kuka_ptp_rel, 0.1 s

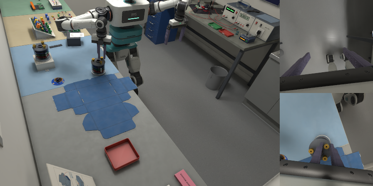R joints 75 80 -57 125 -82 106 78, 335 -353 119, -1 0 -100, 54 84 -1, 27. L joints 123 29 -104 81 -62 97 -129, 490 155 235, 0 0 -100, 0 -100 0, 128. Torso joints 296. Base. Camera 1495 -835 948, -59 44 -68, 51 85 11

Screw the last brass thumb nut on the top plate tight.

R: PTP_REL {A1 -0.54, A2 0.18, A3 0.57, A4 0.08, A5 0.03, A6 -0.15, A7 -11.46}
